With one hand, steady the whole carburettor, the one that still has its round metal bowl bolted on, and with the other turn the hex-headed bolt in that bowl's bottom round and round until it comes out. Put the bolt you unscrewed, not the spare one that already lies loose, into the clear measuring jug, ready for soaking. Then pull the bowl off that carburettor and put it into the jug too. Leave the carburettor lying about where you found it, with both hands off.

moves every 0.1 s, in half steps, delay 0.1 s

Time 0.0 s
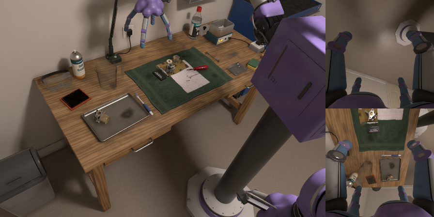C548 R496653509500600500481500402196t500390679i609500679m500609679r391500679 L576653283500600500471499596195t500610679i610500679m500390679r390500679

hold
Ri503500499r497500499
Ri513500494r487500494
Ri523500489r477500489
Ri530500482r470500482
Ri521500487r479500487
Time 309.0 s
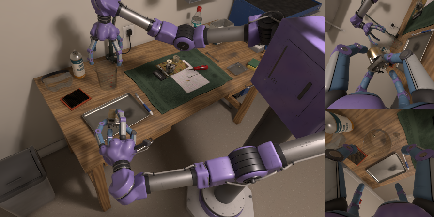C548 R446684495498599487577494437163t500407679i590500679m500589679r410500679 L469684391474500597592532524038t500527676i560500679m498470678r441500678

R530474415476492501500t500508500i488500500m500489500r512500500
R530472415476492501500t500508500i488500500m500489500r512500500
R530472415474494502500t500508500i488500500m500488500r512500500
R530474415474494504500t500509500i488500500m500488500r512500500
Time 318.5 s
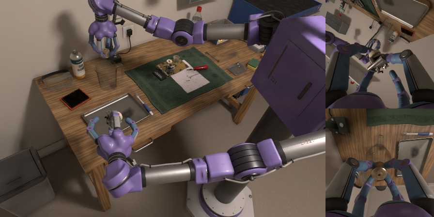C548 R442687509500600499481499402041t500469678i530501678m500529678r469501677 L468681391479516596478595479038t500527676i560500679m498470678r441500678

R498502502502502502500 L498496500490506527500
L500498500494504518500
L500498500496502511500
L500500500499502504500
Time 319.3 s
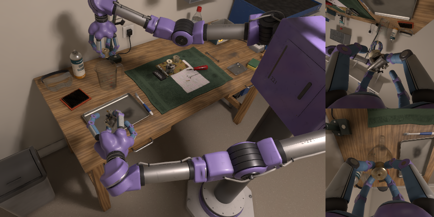C548 R441688510500600500479500402041t500469678i530501678m500529678r469501677 L467681391480518596459588475038t500527676i560500679m498470678r441500678

R500512498
R500528498
R500546500
R500554500
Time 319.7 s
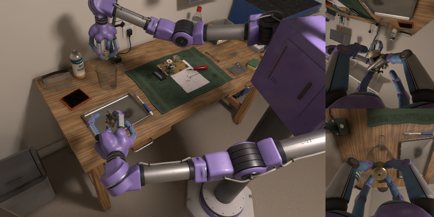C548 R441692510500600500479500402041t500469678i530501678m500529678r469501677 L467681391480518596459588475038t500527676i560500679m498470678r441500678

R500558498 L500498500
R500558500
R500552500
R500544500
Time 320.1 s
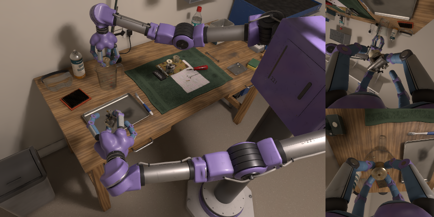C548 R441704510500600500479500402041t500469678i530501678m500529678r469501677 L467680391480518596459588475038t500527676i560500679m498470678r441500678

R500532498
R500526500
R500518500
R500510500
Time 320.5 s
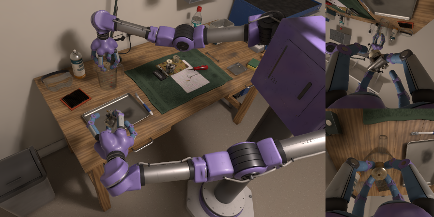C548 R441711510500600500479500402041t500469678i530501678m500529678r469501677 L467680391480518596459588475038t500527676i560500679m498470678r441500678

R500504500
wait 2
Rt501534479m501458471r546498469
hold
Rt500518491i475500487m501476488r526499487
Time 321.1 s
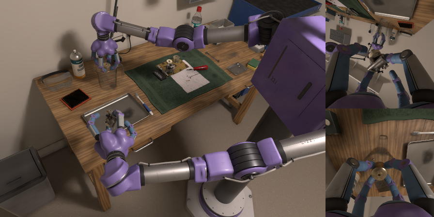C548 R441712510500600500479500402041t500469678i530501678m500529678r469501677 L467680391480518596459588475038t500527676i560500679m498470678r441500678

Rt500499500i499500500m500499500r501500500
Rt500498500i502500500m500502500r498500500
Rt500497500i503500500m500503500r497500500
Rm500502499
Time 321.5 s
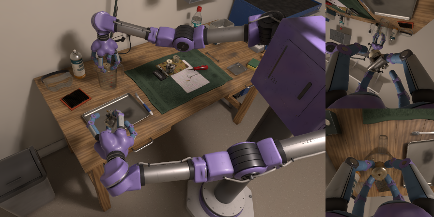C548 R441712510500600500479500402046t500466679i533500679m500532679r466501678 L467680391480518596459588475038t500527676i560500679m498470678r441500678

hold
Ri502500500m500503500
Rt500499500r499499500
Ri502500500m500503500
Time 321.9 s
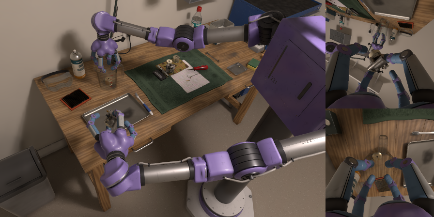C548 R441712510500600500479500402050t500465678i535500679m500534678r465501678 L467680391480518596459588475038t500527676i560500679m498470678r441500678

hold
Rm500501500
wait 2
R500480500i502500500
R500458500
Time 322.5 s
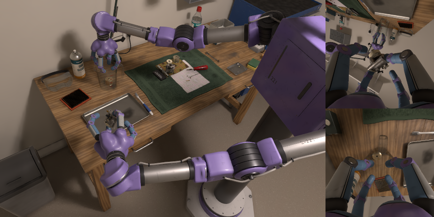C548 R441712510500600500479500402053t500464678i535500678m500536678r464500678 L467680391480518596459588475038t500527676i560500679m498470678r441500678

R500434500r499500500
R500422500
R500422500
R500434500
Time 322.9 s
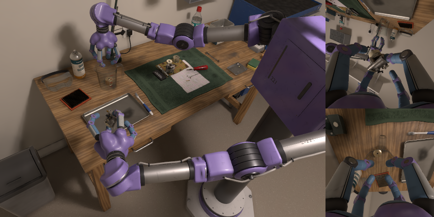C548 R441699510499600500479500402053t500464678i537500678m500536678r464500678 L467680391480518596459588475038t500527676i560500679m498470678r441500678

R500450500
R500462500
R502474500
R502486500
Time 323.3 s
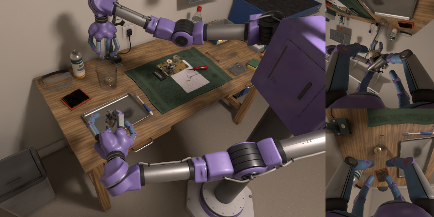C548 R441688510500600500479500402053t500464678i537500678m500536678r464500678 L467680391480518596459588475038t500527676i560500679m498470678r441500678

R500494500
hold
hold
R500500500
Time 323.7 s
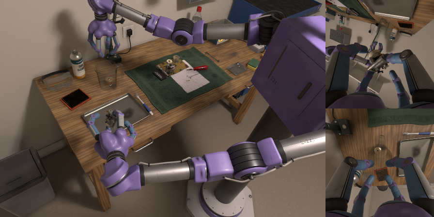C548 R441686510500600500479500402053t500464678i537500678m500536678r464500678 L467680391480518596459588475038t500527676i560500679m498470678r441500678

hold
Rt500496502i505500502m500504502r494500503
Rt500478506i524500507m500521506r471500507
Rt500454506i572500500m500547506r440500504
Rt500442500i583500489m500561499r417500488
Rt500453494i571500478m500551494r431500480
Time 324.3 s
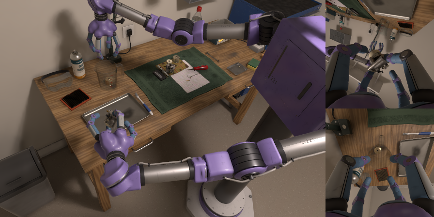C548 R441686510500600500479500402100t500439685i568500686m500559685r433500686 L467680391480518596459588475038t500527676i560500679m498470678r441500678

Rt500473494i542500477
Rt500488496i521500485r483500490
Ri511500491r485500489
Rt500499500r489500491
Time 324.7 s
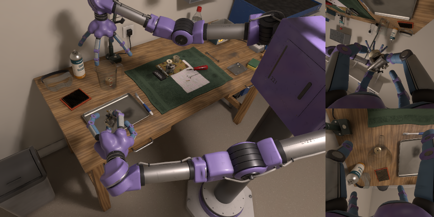C548 R441686510500600500479500402196t500391679i641500662m500608679r365500666 L467680391480518596459588475038t500527676i560500679m498470678r441500678

hold
R504496489498496500500t500514501m500489500
R511490469492488502500t500513500
R522482442487478505500t500510499m500490499
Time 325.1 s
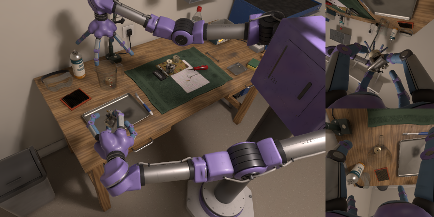C548 R441685509500600500480500402192t500394680i646500657m500606679r354500658 L467680391480518596459588475038t500527676i560500679m498470678r441500678

R531476421483470506500t500505499m500490499
R534472408479464507500t500505500m500489500
R536472404479462507500t500506500m500488500
R536472404477462509500t500507500m500488500
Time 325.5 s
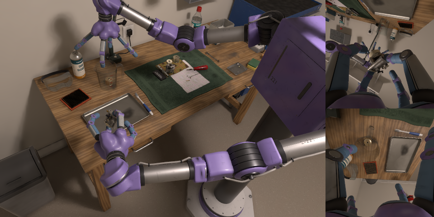C548 R447680493496599488501488401165t500406679i646500657m500591679r354500658 L467680391480518596459588475038t500527676i560500679m498470678r441500678

R535472402478464511500t500507500m500488500
R535472402478464511500t500507500m500488500
R535472402478464513500t500508500m500488500
R535472402479464515500t500508500m500488500
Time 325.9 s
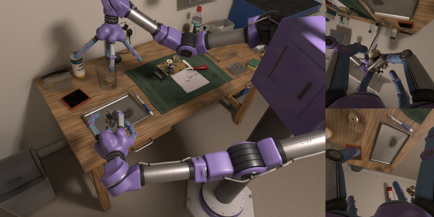C548 R454674472492596473528476407141t500415679i646500657m500576679r354500658 L467680391480518596459588475038t500527676i560500679m498470678r441500678

R536470404479464517500t500509500m500488500
R535470402479464517500t500509500m500488500
R535472402480466519500t500508500m500488500
R535472402482468520500t500511500m500488500 L500500500
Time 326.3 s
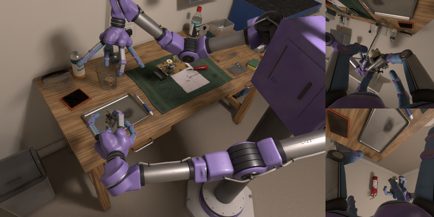C548 R461668451489590458554470422115t500427679i646500657m500561679r354500658 L467680391480518596459588475038t500527676i560500679m498470678r441500678

R535472402483468522500t500512500m500495500
R533474402481468523500t500512500m500495500
R531478403481470523500t500512500
R526492408484476522500t500502499m500496499
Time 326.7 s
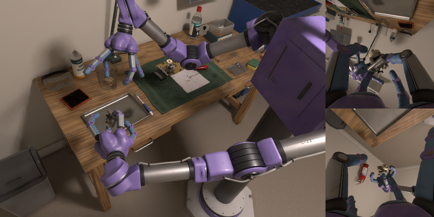C548 R468662430486582444576472441091t500441679i646500657m500551679r354500658 L467680391480518596459588475038t500527676i560500679m498470678r441500678

R516510418489482517500t500508498i497500502m500485496r503500503
R506524437494490510500t500503499i499500500m500497499r501500500
R500526455495496503500t500511498i498500502m500489497r502500502
R499522469497498503500t500501501i502500498m500508502r498500498
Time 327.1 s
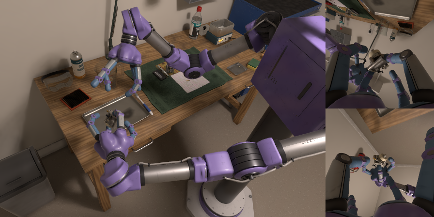C548 R472663412485576436586479454072t500450678i644500659m500541677r356500659 L467680391480518596459588475038t500527676i560500679m498470678r441500678

R498518482
R498510490
R499504496m500503501r497500497
Ri503500497
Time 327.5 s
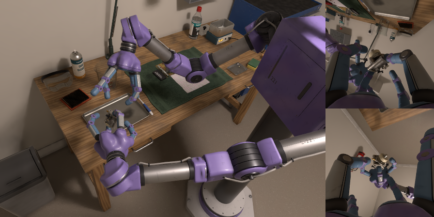C548 R472667407485574435587479455077t500451678i641500662m500548678r357500660 L467680391480518596459588475038t500527676i560500679m498470678r441500678

Ri503500498
hold
R500502500i505500496
R498512492498498500500i504500496r496500496
